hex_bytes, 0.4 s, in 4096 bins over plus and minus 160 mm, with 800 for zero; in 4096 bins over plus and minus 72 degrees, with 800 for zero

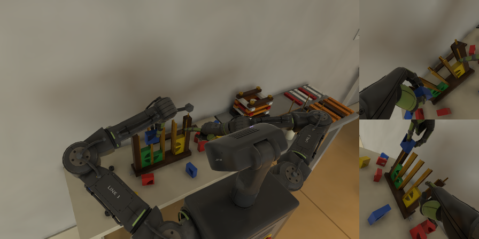R 150 816 782, -24 96 12, -87 -27 42, 0, tips 28 84 87, 27 143 97, 6 40 64, -10 38 59, -21 38 54. L -61 691 711, -7 100 -4, 39 -1 -92, 18, tips 16 -29 124, 23 -63 125, 6 -62 126, -10 -42 56, -22 -42 51. Base. Camera 1736, 3 66 75, 100 -5 0

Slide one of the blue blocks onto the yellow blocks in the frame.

7FD7FC7FF800800800FFF800800800800800800800800800800800800800800800BE56525FC7FC7E67B0F72800800800800800800800800800800800800800800800800800800
